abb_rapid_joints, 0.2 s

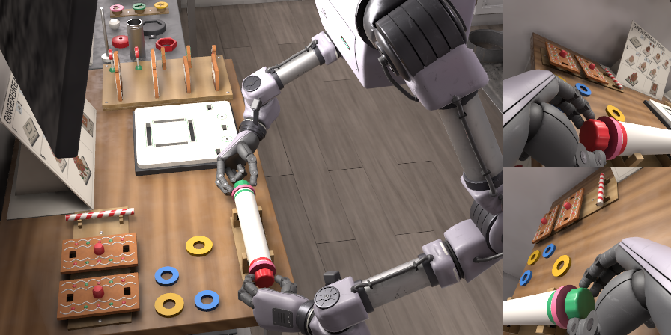R joints -39 26 105 97 -42 -3, 207 -187 916, -6 94 -34, 94 -5 -32, 37, tips 16 21 124, 23 73 125, 5 73 126, -12 43 56, -28 40 51. L joints -33 14 100 100 -50 -31, 223 111 915, -7 -92 -38, -100 8 -3, 37, tips 15 -22 124, 23 -74 125, 5 -74 125, -12 -43 56, -28 -40 50. Torso joints 651. Base. Camera 459 1032 1926, -17 -77 -61, -98 22 0
T_ROB_R: MoveAbsJ [-38.5,25.6,105.3,96.6,-42.0,-3.1], vmax, fine, tool0;
T_ROB_R: g_MoveTo 36.7;
T_ROB_R: Set_thumb [15.8,21.5,124.4];
T_ROB_R: Set_index [22.9,73.5,125.4];
T_ROB_R: Set_middle [5.0,72.8,125.8];
T_ROB_R: Set_ring [-11.8,43.2,55.7];
T_ROB_R: Set_little [-27.6,39.7,51.3];
T_ROB_L: MoveAbsJ [-33.0,14.1,100.4,99.9,-49.5,-31.3], vmax, fine, tool0;
T_ROB_L: g_MoveTo 36.8;
T_ROB_L: Set_thumb [14.9,-22.1,124.0];
T_ROB_L: Set_index [22.9,-74.2,125.4];
T_ROB_L: Set_middle [5.0,-73.7,125.5];
T_ROB_L: Set_ring [-11.8,-43.2,55.8];
T_ROB_L: Set_little [-27.8,-40.2,50.5];
Set_torso [651.3];
Set_base [0.0,0.0,0.0];

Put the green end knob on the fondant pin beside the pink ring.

T_ROB_R: MoveAbsJ [-39.8,26.5,101.9,116.1,-37.8,-36.7], vmax, fine, tool0;
T_ROB_R: g_MoveTo 44.2;
T_ROB_R: Set_thumb [14.9,17.5,124.4];
T_ROB_R: Set_index [22.8,77.6,125.4];
T_ROB_R: Set_middle [5.0,76.9,125.8];
T_ROB_R: Set_ring [-11.8,40.6,62.3];
T_ROB_R: Set_little [-27.1,38.1,55.9];
T_ROB_L: MoveAbsJ [-33.3,9.3,109.4,70.6,-54.5,1.0], vmax, fine, tool0;
T_ROB_L: g_MoveTo 41.9;
T_ROB_L: Set_thumb [14.9,-19.0,124.0];
T_ROB_L: Set_index [22.9,-76.5,125.3];
T_ROB_L: Set_middle [5.0,-76.7,125.5];
T_ROB_L: Set_ring [-11.8,-42.8,56.8];
T_ROB_L: Set_little [-27.4,-39.8,50.7];
Set_base [-0.2,-0.1,0.0];
